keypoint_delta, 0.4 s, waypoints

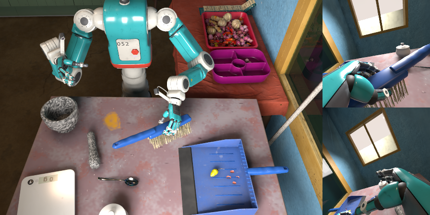R -250 572 631, 94 11 -32, -30 -12 -95, 63, tips 10 -8 81, 14 69 82, 3 70 83, -8 70 80, -19 69 68. L 0 755 552, -56 71 -43, -41 22 89, 31, tips 11 -7 82, 13 -48 83, 2 -48 83, -8 -44 80, -18 -57 72. Camera 860, 0 76 65, 100 1 0

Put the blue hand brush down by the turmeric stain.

R500500500 L448505536490496545458508565t501475493i500514496m500507498r500503499
